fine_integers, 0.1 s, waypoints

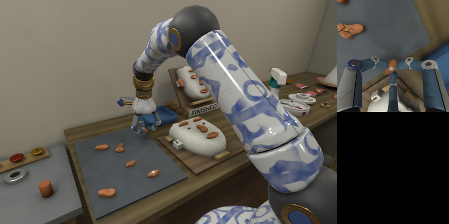R 613 -65 33, 5 0 -100, 24 -97 1, 20, tips 0 -20 132, 15 9 132, -14 9 132. Base. Camera 43 309 431, 68 -60 -42, -66 -75 1
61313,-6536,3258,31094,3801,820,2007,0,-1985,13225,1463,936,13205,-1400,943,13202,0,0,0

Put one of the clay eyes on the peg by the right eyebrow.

59832,-8613,5062,30475,5593,1647,549,0,-1697,13047,1280,724,13020,-1180,709,12955,-2,-8,-1
